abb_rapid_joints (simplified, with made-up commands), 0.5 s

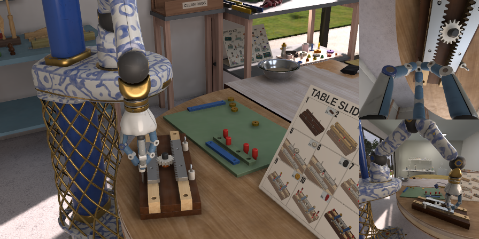R joints 50 49 -1 88 0 43 -59, 392 -405 861, 0 0 -100, 99 15 0, 11, tips 0 -14 146, 11 6 146, -12 6 146. Torso joints 570. Base. Camera 937 -1207 1426, -43 80 -42, 89 45 -4
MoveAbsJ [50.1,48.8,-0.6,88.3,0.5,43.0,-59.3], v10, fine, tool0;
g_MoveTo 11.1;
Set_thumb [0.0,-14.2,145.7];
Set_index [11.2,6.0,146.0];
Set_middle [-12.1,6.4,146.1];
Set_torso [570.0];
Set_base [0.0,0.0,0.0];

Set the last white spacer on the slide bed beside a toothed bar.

MoveAbsJ [50.1,50.1,-0.6,88.1,0.4,41.8,-59.3], v30, fine, tool0;
g_MoveTo 0.0;
Set_thumb [0.0,-7.6,142.7];
Set_index [1.4,1.7,141.0];
Set_middle [-1.4,0.9,140.4];
